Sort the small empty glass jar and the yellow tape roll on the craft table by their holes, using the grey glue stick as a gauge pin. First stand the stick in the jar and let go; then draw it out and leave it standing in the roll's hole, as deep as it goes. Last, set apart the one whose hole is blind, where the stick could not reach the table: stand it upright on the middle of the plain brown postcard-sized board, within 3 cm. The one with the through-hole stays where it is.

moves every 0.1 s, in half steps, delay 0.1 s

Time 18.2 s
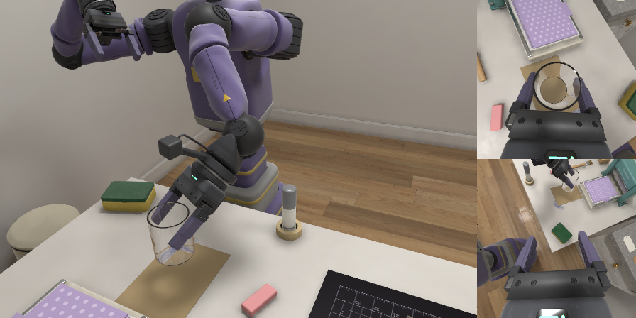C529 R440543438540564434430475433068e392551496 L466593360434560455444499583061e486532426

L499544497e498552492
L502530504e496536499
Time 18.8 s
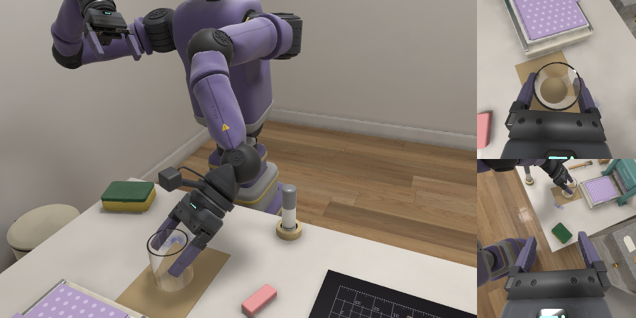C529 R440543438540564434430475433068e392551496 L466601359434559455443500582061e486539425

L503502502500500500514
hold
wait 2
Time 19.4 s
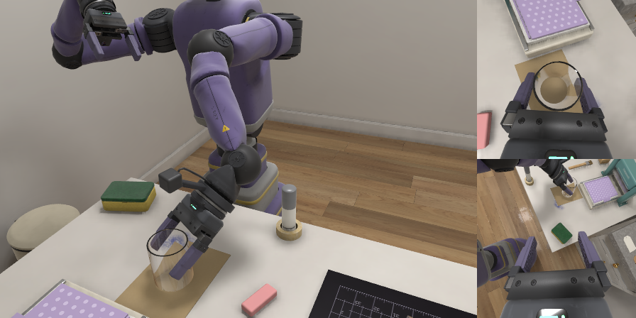C529 R440543438540564434430475433068e392551496 L466601359434559455443500582068e486540425

L509490508
L522480517
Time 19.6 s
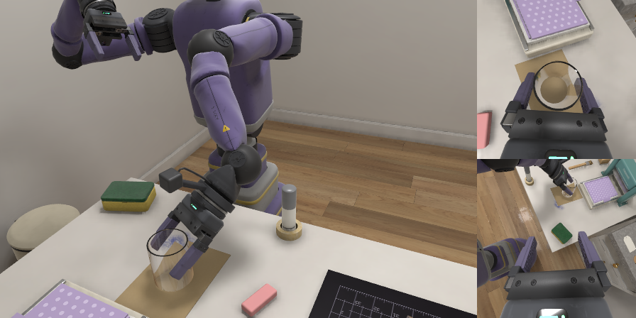C529 R440543438540564434430475433068e392551496 L466601359434559454443500582068e486539425

L536468526
L547454533
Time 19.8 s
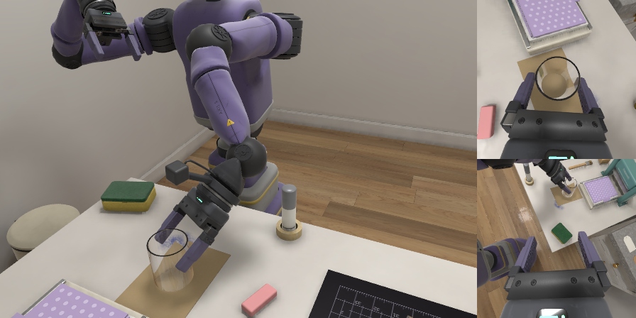C529 R440543438540564434430475433068e392551496 L470597362434559454443500582068e485536426

L553442537
L549432534
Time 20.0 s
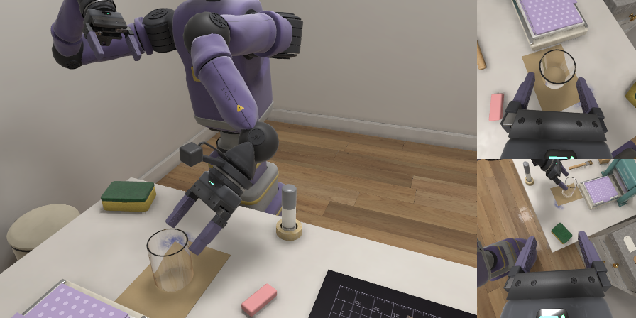C529 R440543438540564434430475433068e392551496 L476591366434559454443500582068e485530428

L541436529e506454513
L529452521e509464508
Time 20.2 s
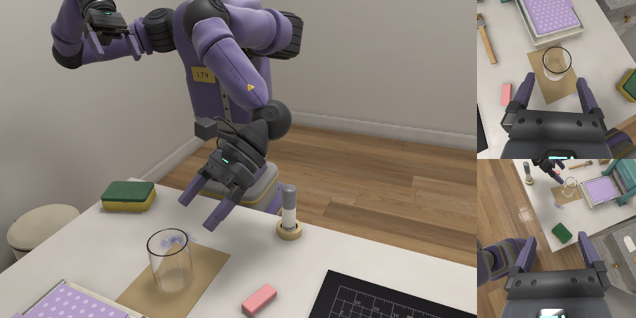C529 R440543438540564434430475433068e392551496 L480584369434559454443500582068e486525430

L517470511
L508486505
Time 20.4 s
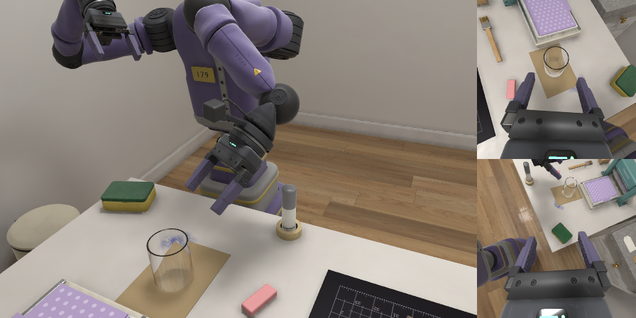C529 R440543438540564434430475433068e392551496 L482580370434559454443500582068e486522430

hold
hold
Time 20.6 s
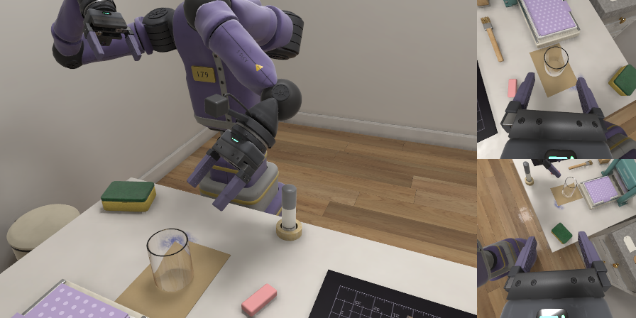C529 R440543438540564434430475433068e392551496 L482580370434559454443500582068e486521430

hold
hold
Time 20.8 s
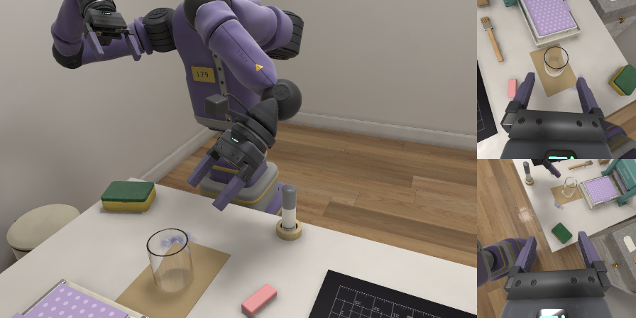C529 R440543438540564434430475433068e392551496 L482580370434559455443500582068e486521430

hold
hold
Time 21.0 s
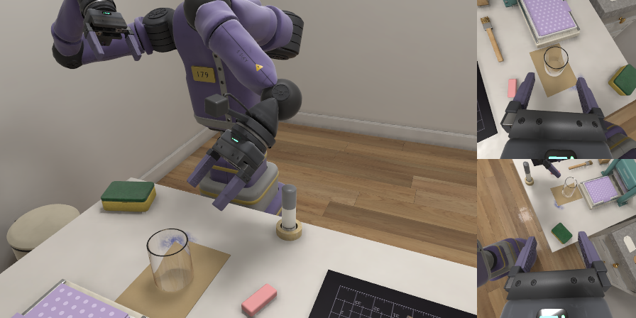C529 R440543438540564434430475433068e392551496 L482580370434559455443500582068e486521430

hold
hold
